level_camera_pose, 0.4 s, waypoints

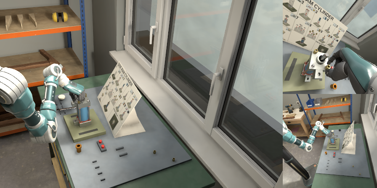R -289 914 1265, 4 100 3, 99 -5 9, 7, tips 12 32 125, 19 63 125, 7 45 70, -10 42 62, -22 41 55. Base. Camera 1920, 3 56 83, 100 -6 0
R428729566504600503599495509007t500500500i500500500m500500500r500500500l500500500 B500500500

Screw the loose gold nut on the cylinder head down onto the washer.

R428729566504600503599495509000t497513499i505488498m500500499
